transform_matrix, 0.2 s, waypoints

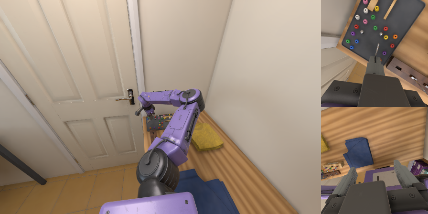R 356 46 496, 0 0 -100, 0 -100 0, 94. L 54 755 103, 15 23 -96, 42 -90 -15, 2. Base. Head 84 33. Camera 60 89 636, 9 83 -55, 99 -10 0
right matrix: 1.000 0.000 -0.002 0.356 0.000 -1.000 0.000 0.046 -0.002 0.000 -1.000 0.496; gripper: 0.094
left matrix: 0.895 0.419 0.151 0.054 0.381 -0.896 0.227 0.755 0.230 -0.146 -0.962 0.103; gripper: 0.002
base: 0.000 0.000 0.000
head: 1.466 0.577

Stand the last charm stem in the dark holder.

right matrix: 1.000 0.000 -0.001 0.355 0.000 -1.000 0.001 0.047 -0.001 -0.001 -1.000 0.496
left matrix: 0.884 0.340 0.321 0.053 0.249 -0.923 0.292 0.740 0.396 -0.178 -0.901 0.114; gripper: 0.000
